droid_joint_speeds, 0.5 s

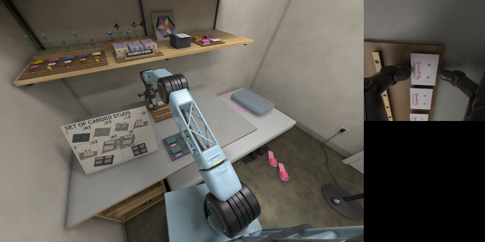R joints -15 59 2 52 -2 69 2, 917 254 797, -1 0 -100, 96 27 -1, 48, tips 0 -37 158, 30 122 159, 0 34 160, -30 125 157. Torso joints 344. Base. Camera 19 186 1496, 67 -15 -72, -22 -98 0

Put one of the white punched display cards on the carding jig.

[0.00, 0.00, 0.00, 0.00, 0.00, 0.00, 0.00, 0.75, 0.000, 0.011, -0.002, 0.000, 0.001, -0.001, 0.000, -0.008, -0.003, 0.000, -0.002, 0.001, 0.000, 0.000, 0.000, 0.000]
